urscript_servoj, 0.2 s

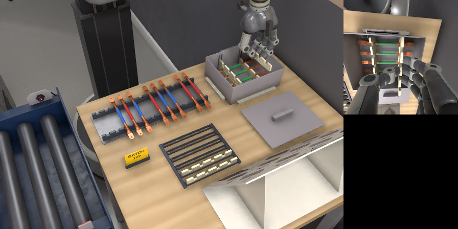R joints -8 46 36 104 -51 43 -34, 516 348 954, 6 9 -99, 2 100 10, 1, tips 0 -13 174, 30 11 178, 0 11 177, -30 11 178. Torso joints 862. Base. Camera 1222 -352 1714, -58 30 -75, 47 88 -1
servoj([-0.1465, 0.8023, 0.6308, 1.8084, -0.8881, 0.7480, -0.5887])
rq_move(254)
set_thumb([0.000, -0.013, 0.174])
set_index([0.030, 0.011, 0.178])
set_middle([0.000, 0.011, 0.177])
set_ring([-0.030, 0.011, 0.178])
set_torso([0.862])
set_base([0.000, 0.000, 0.0000])

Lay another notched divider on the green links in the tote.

servoj([-0.1334, 0.8173, 0.6425, 1.7985, -0.8757, 0.7603, -0.6128])
rq_move(255)
set_thumb([0.000, 0.003, 0.167])
set_index([0.030, 0.002, 0.174])
set_middle([0.000, 0.004, 0.174])
set_ring([-0.030, 0.002, 0.174])
set_base([0.000, 0.000, -0.0002])
